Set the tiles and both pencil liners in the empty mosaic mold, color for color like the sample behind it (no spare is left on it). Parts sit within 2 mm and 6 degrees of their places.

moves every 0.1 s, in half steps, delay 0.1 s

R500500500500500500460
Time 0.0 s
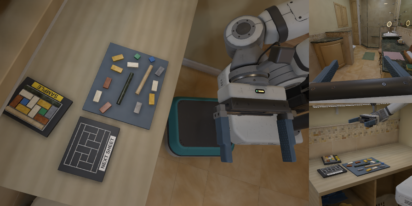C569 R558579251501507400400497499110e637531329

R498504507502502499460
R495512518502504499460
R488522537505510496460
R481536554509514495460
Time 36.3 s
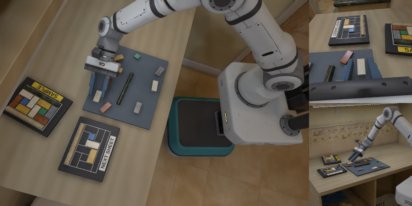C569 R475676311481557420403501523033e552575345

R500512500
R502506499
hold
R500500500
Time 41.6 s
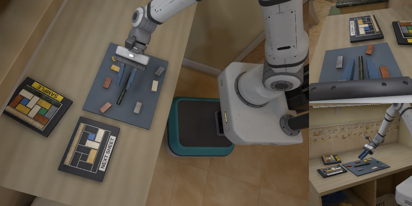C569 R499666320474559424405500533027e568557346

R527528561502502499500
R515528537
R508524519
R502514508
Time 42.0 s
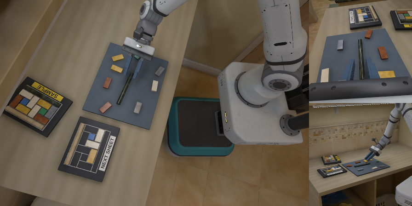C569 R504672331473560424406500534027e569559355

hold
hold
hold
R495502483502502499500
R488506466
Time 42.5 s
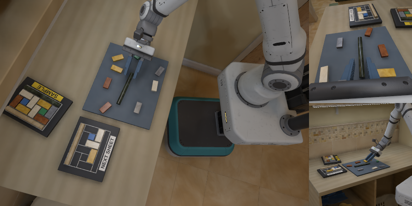C569 R504673332473560425406500534027e568560356

R484510455500502500500
R485512458
R489514470
R495516483
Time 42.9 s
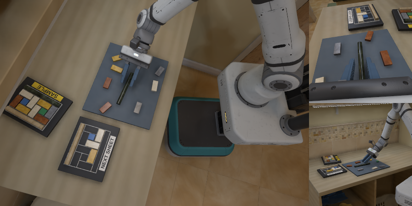C569 R501675323472561425406500535027e565561351

R498514494
R500508500
hold
hold
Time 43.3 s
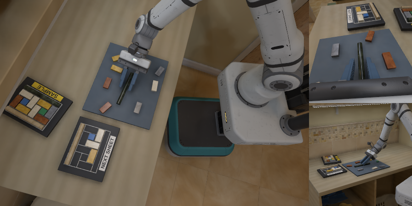C569 R501678321472560425406500535027e563562350

R500500500500500500484
hold
hold
hold
hold
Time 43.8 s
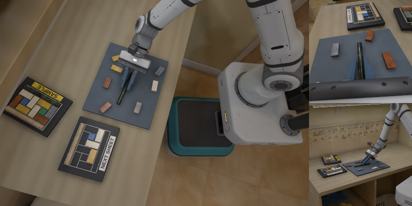C569 R501678321472560425406500535014e563563350

hold
R499486498500500500496
R498472492
R495460476
R489452457500498500500
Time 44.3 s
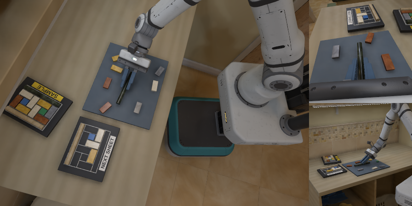C569 R500675321472561425406500535014e565561349

R479452431500496500500
R472458408
R471468396498496501500
R470478394498494501500
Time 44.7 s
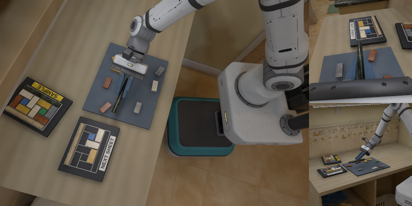C569 R496666306474561425406500533014e568556340

R468490393
R468498393500496500500
R468508393500496500500
R469516397498496501500
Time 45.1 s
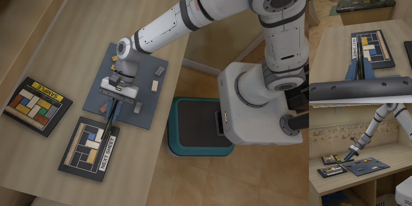C569 R489663283477561424404501530014e565557328

R474526414498496501500
R480534435
R488532462
R495526483501498502500
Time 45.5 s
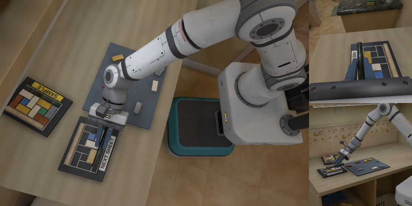C569 R484668264479560423404501527014e559564318

R499514496
R500506500500500500500
hold
hold
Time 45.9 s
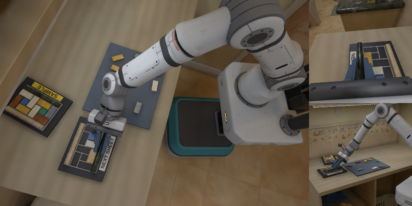C569 R483672261479560423404500526014e557567316

R501508502
R502516499
R500516500499502498500
R500512500
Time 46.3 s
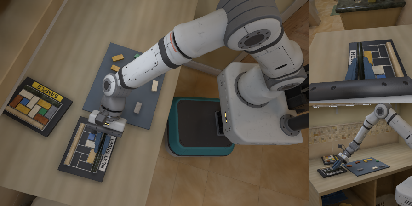C569 R483674261479560423404501526014e556568316

R500508500
R502506499
hold
hold
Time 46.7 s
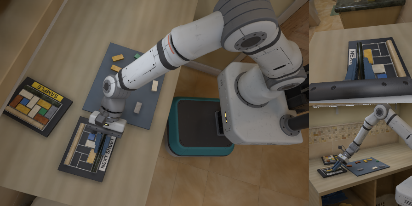C569 R483676261479560423404501527014e555569316

hold
R501498502502498499500
R501496504
hold
R501500502
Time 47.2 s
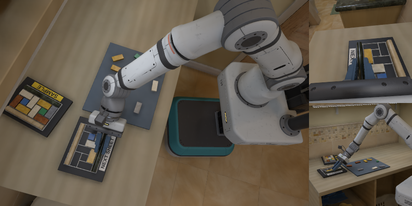C569 R483676262480561423404501526014e555569316

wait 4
R500498500
hold
R500500500
hold
hold
hold
R502500501500500500510
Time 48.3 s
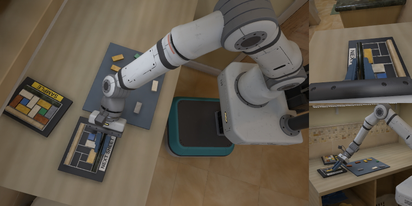C569 R483676262480561423404501526014e555569316

R502500501500500500507
hold
hold
R500496500
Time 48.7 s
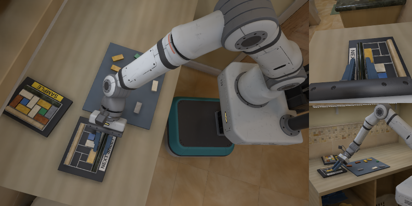C569 R483676262480561423404501526021e555569316

R500486500
R501480502501498502500
R502478506503494503500
R501478510504484507512
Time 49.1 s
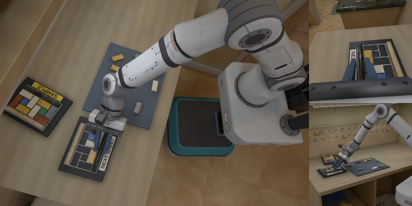C569 R483673262480561423403500525021e556568316

R501480516507474510500
R503482524509464516500
R505484530512454519500
R506486534513448521500
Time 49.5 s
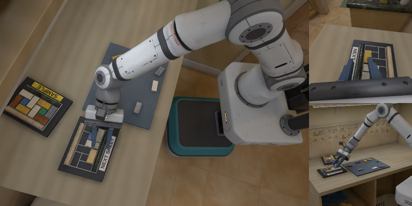C569 R484669266491564424401490503033e557567318

R505490536512446519500
R505492536514446519500
R505494536514446519500
R503494537512446517500
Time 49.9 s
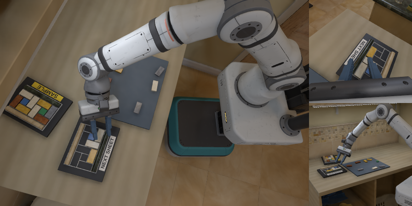C569 R485667274510572431411477462033e554569321

R503494539511446516500
R503496539510444514500
R503496539510444514500
R501498539512444513500
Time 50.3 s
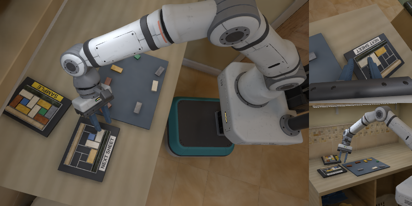C569 R485666282528579445437472427033e551573321

R501498539512444511500
R501498539513444509500
R502498541512444507500
R502498541512444505500
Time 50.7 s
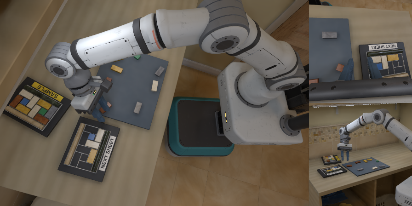C569 R485665291540586467476476406033e548578319

R500500542514442504500
R500500542515442502500
R500498542515444500500
R498500542516444497500
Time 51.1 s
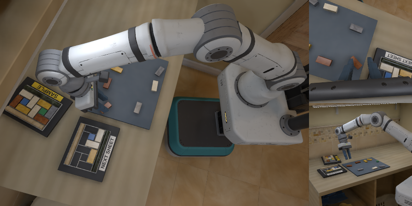C569 R486665300546589495519485403033e546582316

R498500542518444497500
R498500542519446494500
R498500542521446494500
R497504545522446491500
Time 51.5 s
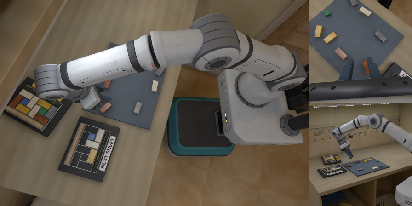C569 R485665310544586526557495418033e546584312

R498504542524448489500
R496506543526450488500
R496506543527450486500
R498508540527454486500
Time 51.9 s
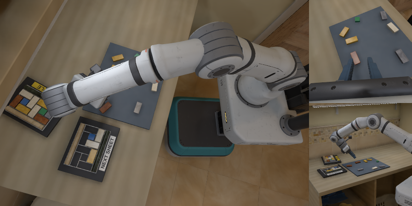C569 R484667319535575556584501446033e546584307

R498512534526462488500
R499514525520474490500
R498516515515484493500
R498514509509490495500
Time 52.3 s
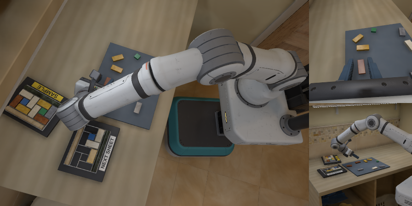C569 R484670326524561575595500469033e547585304

hold
hold
hold
R503508503499500502500
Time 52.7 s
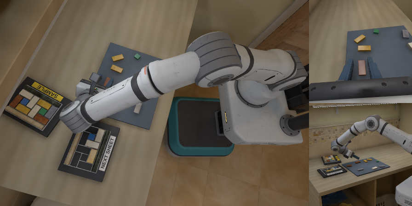C569 R484671327523558578596500472033e546587303

R504518507
R504524505498500501500
R503526503
R502522501
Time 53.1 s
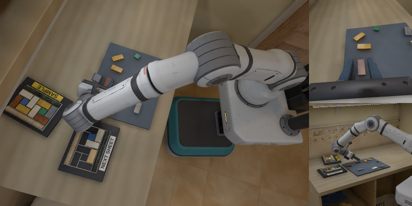C569 R484675328522559577596500472033e546587303

R500516500500500500484
hold
hold
hold
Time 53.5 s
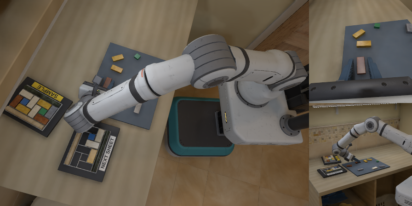C569 R484678328523559577596500472028e545589303

hold
hold
R500498500
R499488498500498500500
R500474494500494500500
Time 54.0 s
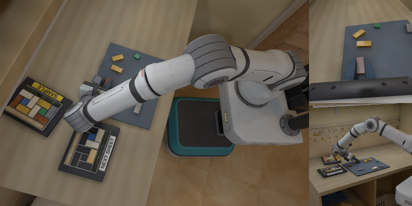C569 R484678328522559577596500472017e545589303

R497462482500482500500
R491458469500468500500
R489462455500456500500
R486468448500448500500
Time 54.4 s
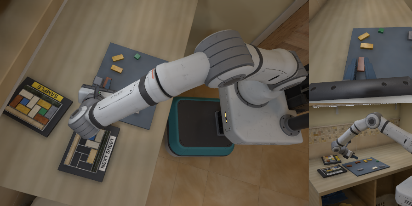C569 R483670323508560580599500489017e549582301

R485476444500446500500
R485482444500446500500
R486488446500446500500
R486490446501446502500
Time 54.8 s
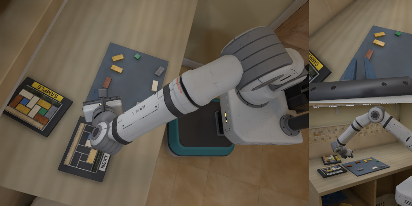C569 R480665311476559577595500530017e559572296

R483492444501444502500
R483496444500444500500
R485500444500446500500
R485502444500446500500
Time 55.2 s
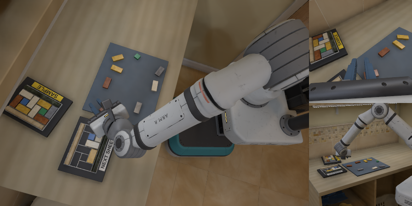C569 R476664299446559560575500566017e566564294

R485508444500446500500
R488510445500446500500
R489514451500452500500
R490518461500462500500
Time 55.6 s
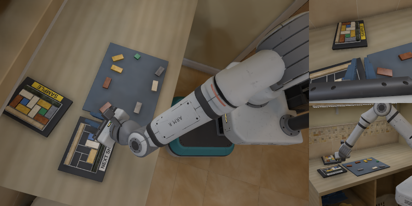C569 R473666287427559535543500590017e570560294

R492522473500474500500
R497520484500484500500
R500512492
hold
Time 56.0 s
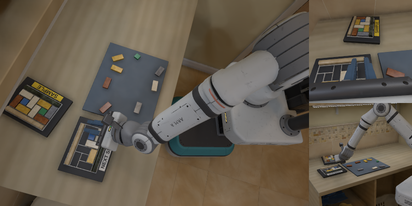C569 R472670281422559522527500596017e569561295

hold
hold
R500492506500506500516
R502486514500512500500
R505484524500522500500
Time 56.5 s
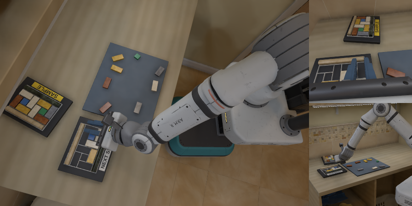C569 R472670282423559523528500596017e569561295

R508486533500532500500
R511490543500542500500
R513492550500550500500
R514496554500554500500
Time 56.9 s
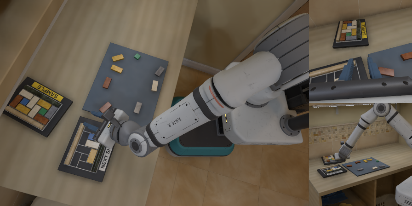C569 R474667289430559540549500587033e569561294

R515496556500554500500
R515498556500554500500
R514500554500554500500
R514502552500554500500
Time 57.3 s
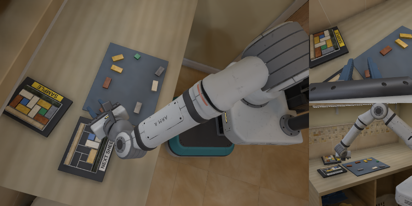C569 R477666301451559564580500560033e565566293

R516502554500554500500
R516504554500554500500
R514506554500554500500
R514510552500554500500
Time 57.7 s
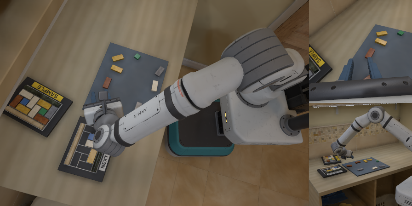C569 R480667312481559578597500524033e558573295

R513512550500552500500
R513514544499546498500
R511516536499538498500
R507518525502526499500
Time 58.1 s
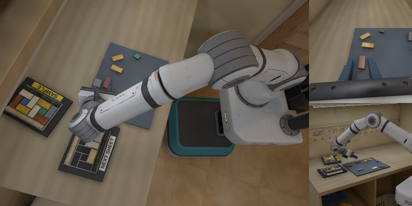C569 R483669323512560579599499485033e550582300

R505518515502516501500
R502512506
R501504502
hold
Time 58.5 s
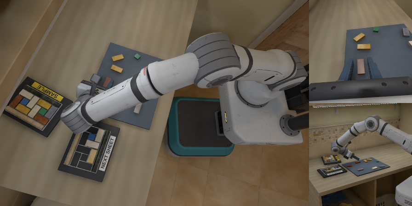C569 R484673327523559577596500472033e546588303

hold
R501506504498500499500
R500512508
R500518508
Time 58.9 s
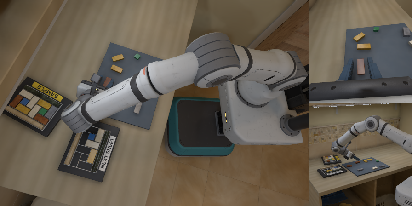C569 R484674327523560577596499472033e546588303

R501518504
R501514502
R500510500500500500484
hold
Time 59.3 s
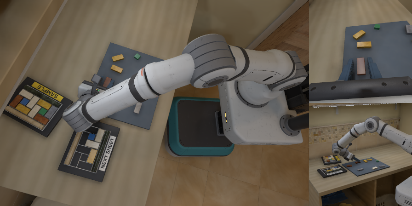C569 R484677328523559577596499472033e545589303

hold
hold
hold
hold
